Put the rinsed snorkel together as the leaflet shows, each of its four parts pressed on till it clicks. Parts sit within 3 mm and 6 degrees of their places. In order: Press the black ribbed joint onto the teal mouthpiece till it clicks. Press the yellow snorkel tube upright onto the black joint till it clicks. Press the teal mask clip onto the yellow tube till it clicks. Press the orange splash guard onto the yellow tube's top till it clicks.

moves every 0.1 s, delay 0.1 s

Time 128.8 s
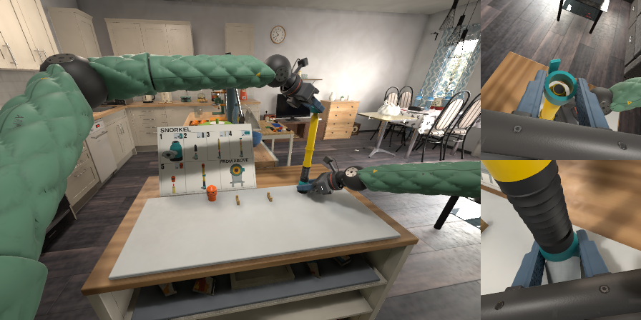C524 R565608418435550557566500575039e666531289 L570528416578555531537500407035e406503359

L499508498
L498508499
L498508499
L498505499
hold
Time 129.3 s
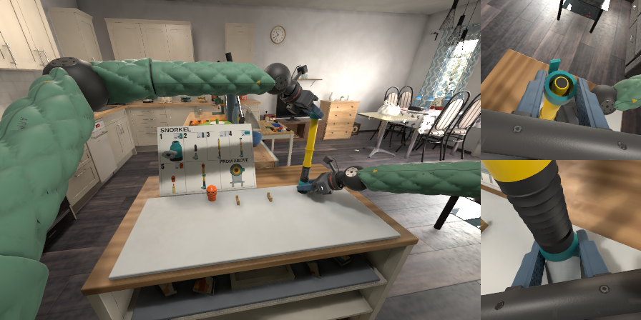C524 R565608418435550557566500575039e667531289 L570533416578555531537501407035e406504360

hold
hold
L499511499
L499523499e504512507
L499531499e504514508
L498532499e504516509
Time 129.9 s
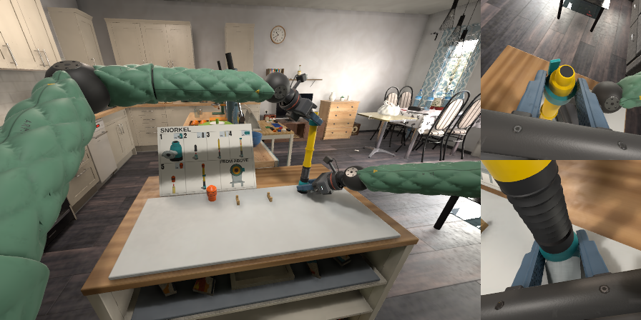C524 R565608418435550557566500575039e667531290 L570542416578555531537500407035e406506361

L498534499e504517509
L498533499e505517509
L498529499e505517508
L498523499e505514507
L499512499e505511506
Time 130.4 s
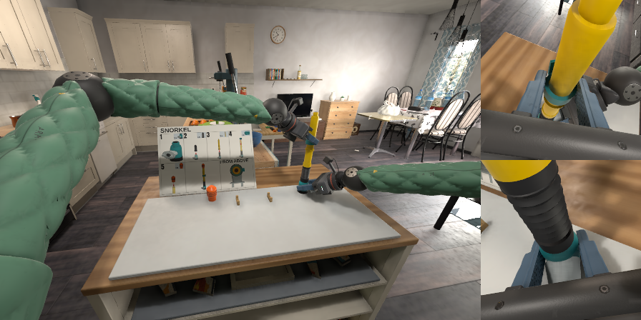C524 R565608418435550557566500575039e667531289 L569559416578555531537500407035e406511363

Le505508505
hold
hold
L498500499
L498502499
L499504498
